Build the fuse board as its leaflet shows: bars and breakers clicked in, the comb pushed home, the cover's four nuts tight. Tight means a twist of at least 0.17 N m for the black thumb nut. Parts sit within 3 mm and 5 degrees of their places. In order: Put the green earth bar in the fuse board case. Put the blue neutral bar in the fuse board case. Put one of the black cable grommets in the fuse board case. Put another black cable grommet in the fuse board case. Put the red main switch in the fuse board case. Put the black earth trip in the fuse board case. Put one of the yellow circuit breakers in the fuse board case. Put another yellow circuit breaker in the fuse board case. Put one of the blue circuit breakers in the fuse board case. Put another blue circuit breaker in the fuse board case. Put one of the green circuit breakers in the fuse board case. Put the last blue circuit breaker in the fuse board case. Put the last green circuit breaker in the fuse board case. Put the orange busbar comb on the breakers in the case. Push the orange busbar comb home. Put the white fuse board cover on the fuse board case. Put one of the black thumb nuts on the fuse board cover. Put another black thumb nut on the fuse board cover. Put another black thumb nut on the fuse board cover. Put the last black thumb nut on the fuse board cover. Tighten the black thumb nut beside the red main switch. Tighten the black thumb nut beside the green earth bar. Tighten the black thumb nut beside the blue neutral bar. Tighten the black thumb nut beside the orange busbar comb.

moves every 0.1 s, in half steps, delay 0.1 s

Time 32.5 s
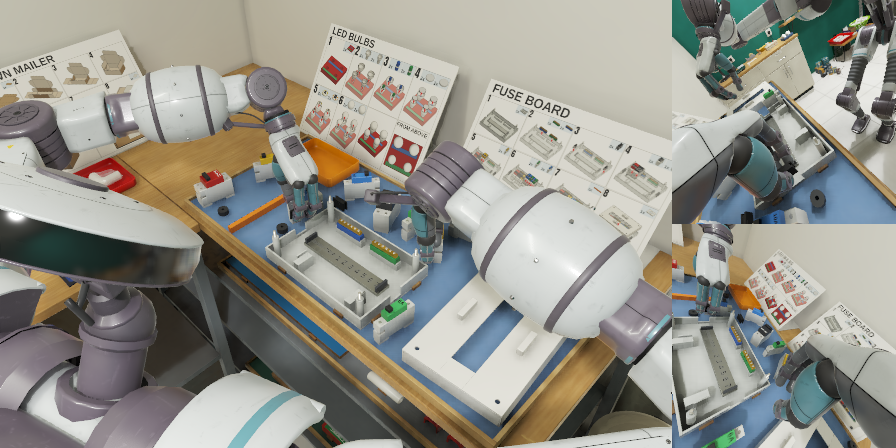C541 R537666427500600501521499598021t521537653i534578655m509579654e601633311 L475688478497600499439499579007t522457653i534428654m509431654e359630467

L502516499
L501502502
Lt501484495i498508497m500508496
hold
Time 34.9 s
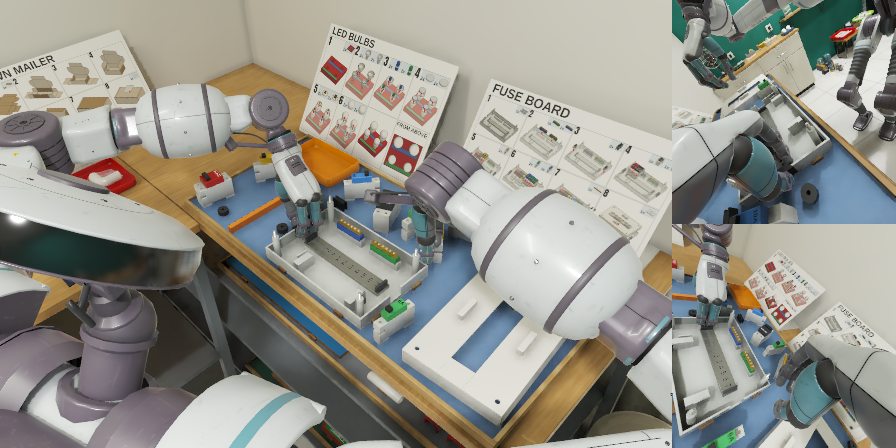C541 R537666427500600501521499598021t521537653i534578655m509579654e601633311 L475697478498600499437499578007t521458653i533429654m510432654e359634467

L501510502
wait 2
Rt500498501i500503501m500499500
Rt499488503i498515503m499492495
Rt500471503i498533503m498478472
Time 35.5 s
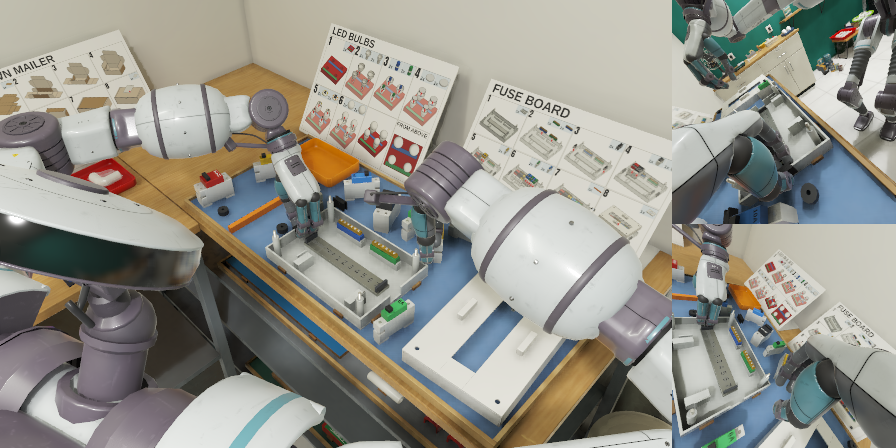C541 R537666427500600501521499598027t521533654i534584657m509576653e601633311 L475697478498600499437499578007t522458653i533429654m510432654e359635467

Rt500460500i490537499m499476452 Lm499507497
Rt501463496i491532495m501490454
Ri493518495m501497474
Ri496508497m500499491
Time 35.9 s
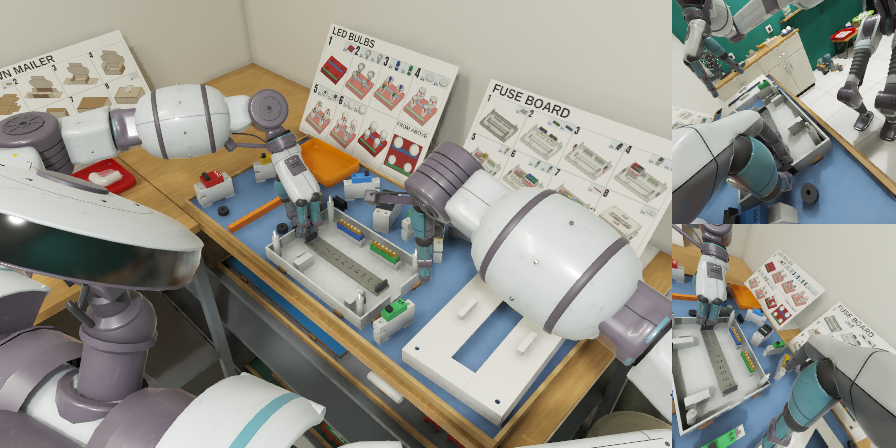C541 R537666427500600501521499598077t521492654i524624655m508555601e601633311 L475697478498600499438499578007t522458653i533429654m509432654e359635467

Rm500500494
hold
R496504509500496500500t500507501i500496501 Lt500492498i500503499m499503499
R489506522499492498500t500511502i500493502 L500504500t500501500i500501500m500499500
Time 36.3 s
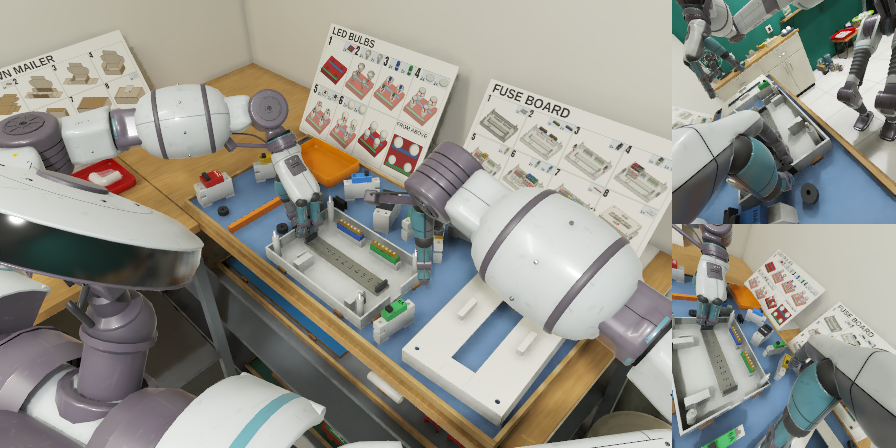C541 R537666427500600501520499598082t522489652i522628653m508555593e601633311 L475697478498600499438499578007t521458653i533429654m509432654e359635467

R478512545498486496500t500512501i500491501 L501502502i500499500
R466520569499476494500t500511500i500490501
R454526586499468494500t500510500i500490500e486510590 L501496502t500500499i500499500m500499500
R449526594501464493500t500509500i500490500e480508596 L500482500501500502500i500498500m500498500
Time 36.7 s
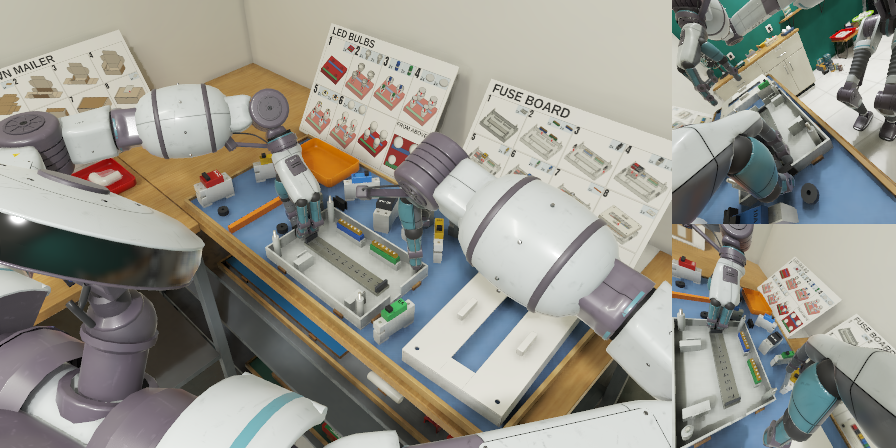C541 R531669438503600500507500600062t522503654i522616655m508555593e600635321 L475697478498600499437499578010t522460653i533428654m510431654e359635467

R446526597504464494500t500510500i500490500e475510596 L497460504501498502500t500504500i500495500m500494500
R445528598504464494500t500510500i500490500e470514599 L492436511500492500500t500505501i500494500m500490500
R445528598504462494500t500509500i500490500e467516593 L481430528500482500500m500493500
R446526600505462493500t500498500i500501500e462516592 L466434551499468498500t500501500
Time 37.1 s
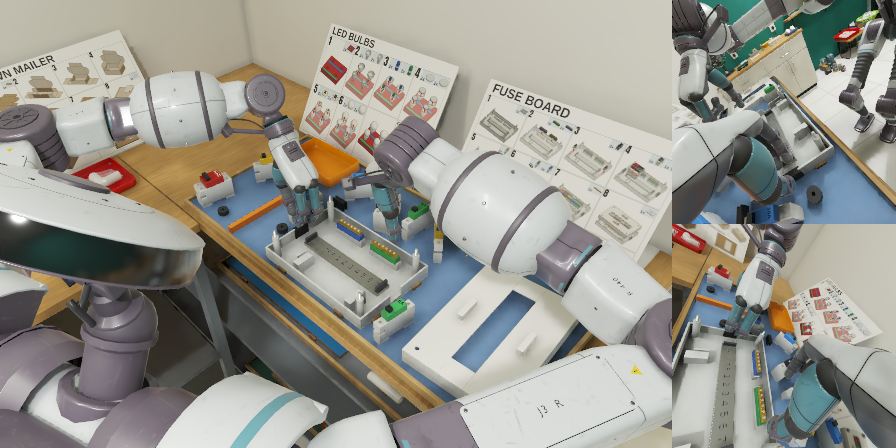C541 R519675462509600502476501597041t522516654i522601655m508555593e593637348 L473685481497600500433498574022t521464653i533422654m510421654e356629466

R446526600505464493500t500502500i500497500m500500499e458516589 L452446572499454498500t500499500
R446528600505464493500t500499500i500498500m500499500e454516589 L443454586501446497500
R446528600505462493500t500503500i500496500e451516584 L441458591501442497500
R446528597506462495500t500504500i500496500e445518585 L439460592501442497500
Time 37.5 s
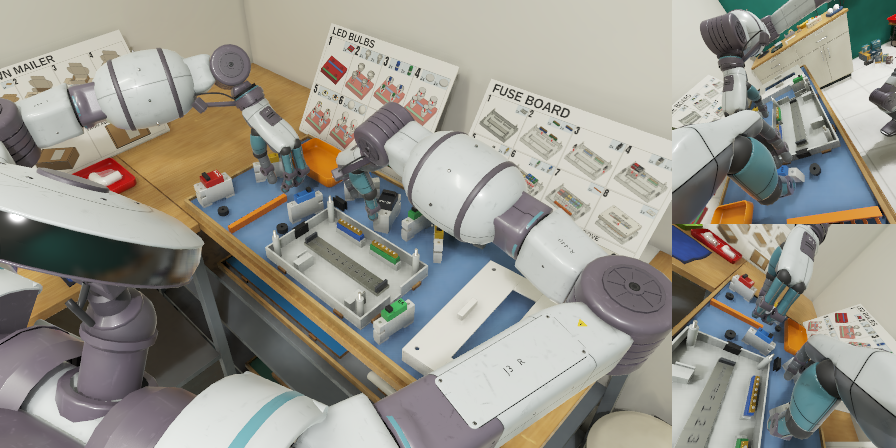C541 R507681483514599507451501587040t522516654i522599655m508554593e582640367 L462675498498600498410499543022t522463653i533421654m510421654e343625461

R450528591506466495500e444522576 L441460591502442499500
R459532577507470496500t500501500m500501500e450522564 L441460591504440498500
R471528558505478497500t500506499i500492499m500501498 L445464586504444498500
R483522533504488498500t500501500i500499500m500501500 L452476572504452498500
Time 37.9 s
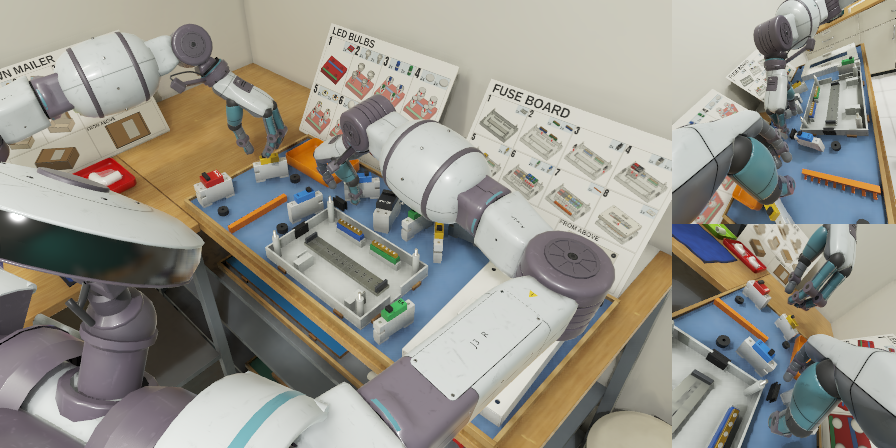C541 R498687500515598513433500574033t522520653i522594655m508555592e572644381 L449667517500600499400500502022t522463653i533421654m510421654e334621457

R494514514m500500501 L467488553503466501500e479486486
R500508504503498501500t500499500 L482500530503480501500e490490494
L493504513503490501500
L497506504
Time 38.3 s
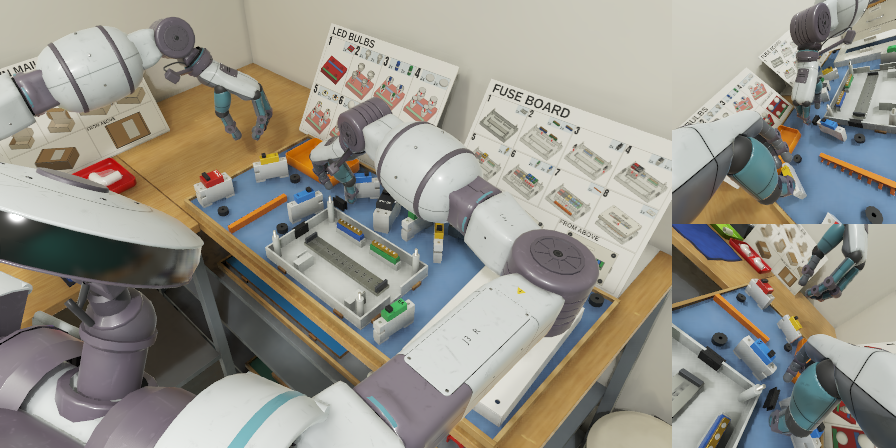C541 R497689502514598514431500573033t522521653i522595655m508554593e570646382 L444665525500600499401500484022t522463653i533421654m510421654e331620455

hold
hold
hold
R499506498
R497512499
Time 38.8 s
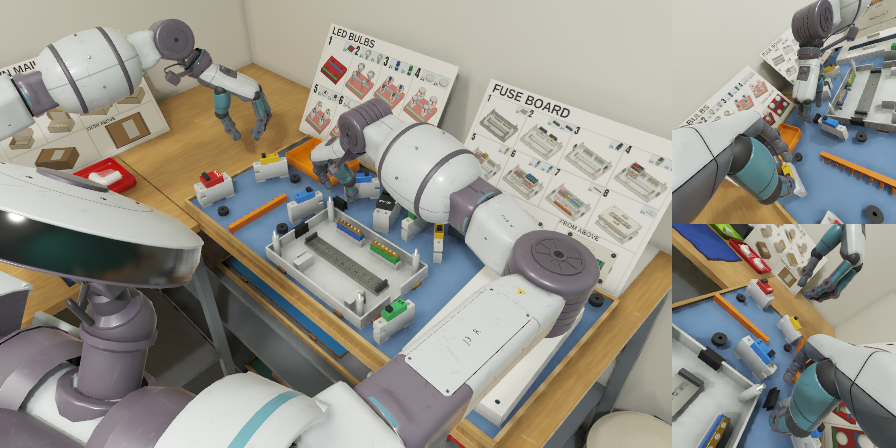C541 R497689502514598514431499573033t522521653i522595655m508554593e570646382 L444666525500600500401500484022t522463653i533421654m510421654e331620455

R498522501500502500500
R498528501t500502500i500497500
R500528500t500506500i500494500
R500520500t500509500i501491500
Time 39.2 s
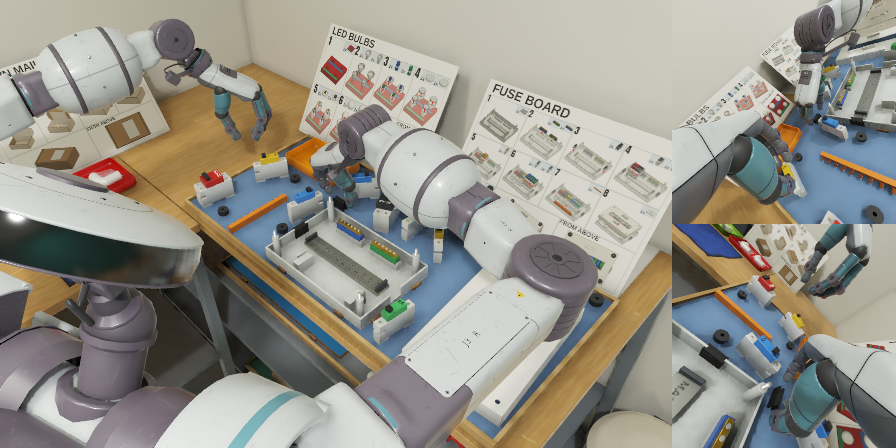C541 R497693502514598514432499573033t522521653i522594655m508554593e570648382 L444666525500600500401500484022t522463653i533421654m510421654e331620455

R500510500t500511500i501490500
Rt500511500i501494500
Rt499503500i500494500
Rt500502499i500494499m500500499
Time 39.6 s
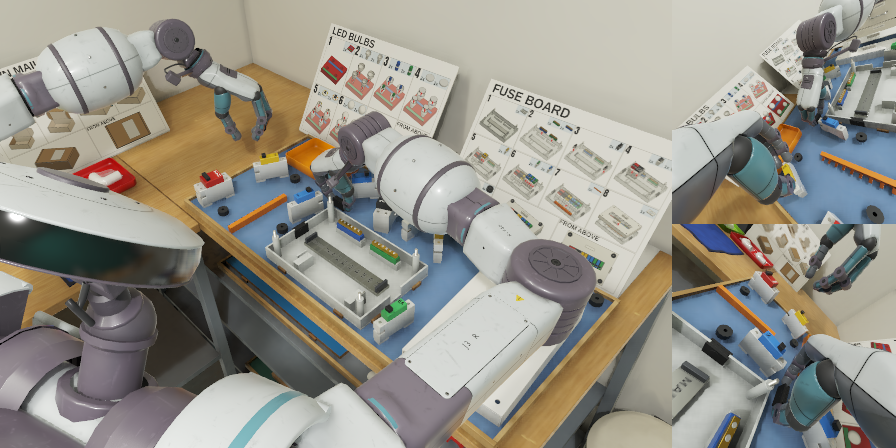C541 R497696502514598514432499573017t522532654i523586655m508554593e570650382 L444666525500600500401500484022t522463653i533421654m510421654e331620455

Rt501509497i502486496m500500496
Rt502519495i503480494
Rt502521494i503480494m500500496
Rt502522494i503480494m500500496
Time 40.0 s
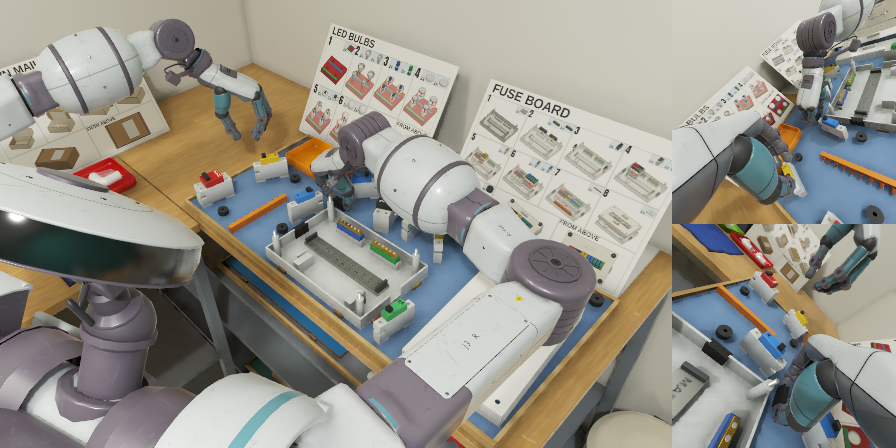C541 R497696502514598514432499573016t521531653i523582654m508555589e570650382 L444666525500600500401500484022t522463653i533421654m510421654e331620455

Rm500500496
Rm500500496
R500498500m500500496
R500490500
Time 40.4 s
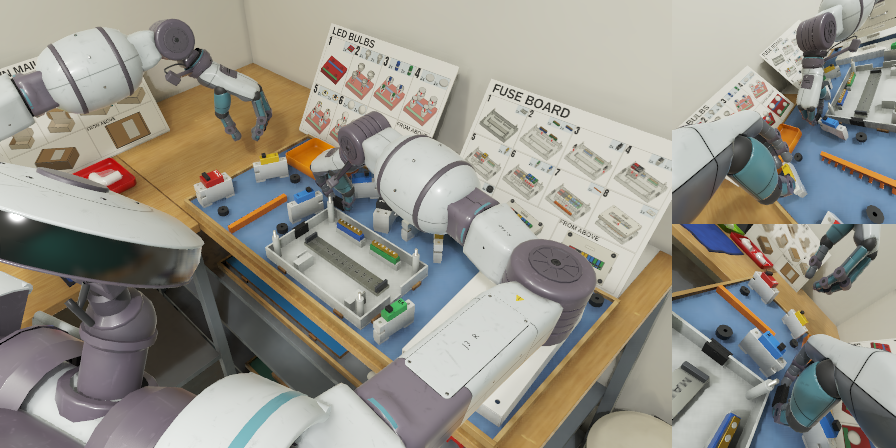C541 R497696502514598514432499573016t521532653i523582654m508555585e570650382 L444666525500600500401500484022t522463653i533421654m510421654e331620455

R500476500m500500496
R500458500
R500444500e502466504
R498440501499494498500t503521494m500501498e497464508
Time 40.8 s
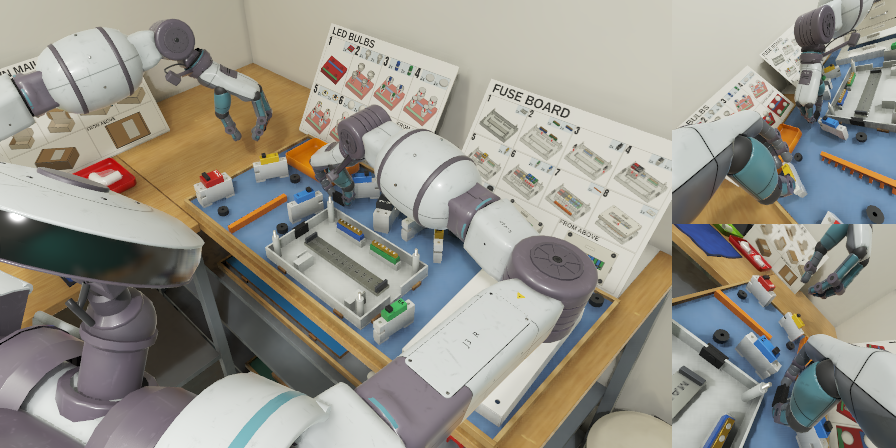C541 R497691502514598514432499573016t521532653i523582654m509555580e570647382 L444666525500600500401500484022t522463653i533421654m510421654e331620455

R496444502499484498500e494472510
R490460507500466500500
R488476511500450500500
R484492513500436500500
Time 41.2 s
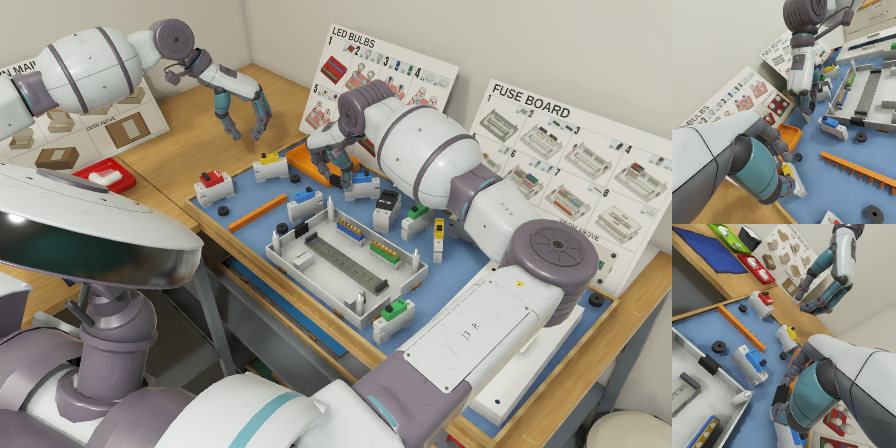C541 R495679503512598517420500560016t521532653i523582654m509556578e568643386 L444666525500600500401500484022t522463653i533421654m510421654e331620455

R480498515500426500500
R480502517498422501500e436514555
R480502517498422501500e425502563
R480500517500422500500e413492567
